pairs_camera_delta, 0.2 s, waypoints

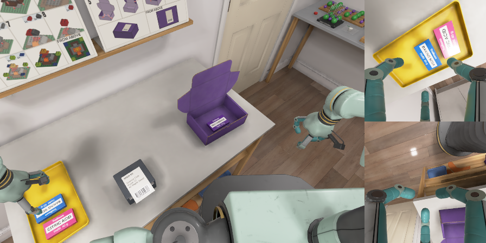R 462 67 796, -3 52 85, -99 -14 5, 44, tips 0 -30 132, 26 15 133, -26 15 132. L -495 249 684, -2 59 80, 61 64 -46, 97, tips 0 57 146, 49 -28 147, -49 -29 147. Base. Camera 1624, 2 -59 -80

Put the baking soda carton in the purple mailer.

R: position x=+0 y=+0 z=+0 rotation rx=+0.0 ry=-0.1 rz=+0.1 grip=+1 thumb thumb_x=+0 thumb_y=+0 thumb_z=+0 index index_x=+1 index_y=+0 index_z=-1 middle middle_x=-1 middle_y=+0 middle_z=+0 | L: position x=-1 y=+36 z=+56 rotation rx=-0.1 ry=+0.1 rz=+0.1 grip=-20 thumb thumb_x=+0 thumb_y=-7 thumb_z=+0 index index_x=-8 index_y=+5 index_z=-1 middle middle_x=+7 middle_y=+5 middle_z=-1 | base forward=+0 left=+1 turn_left=-0.1
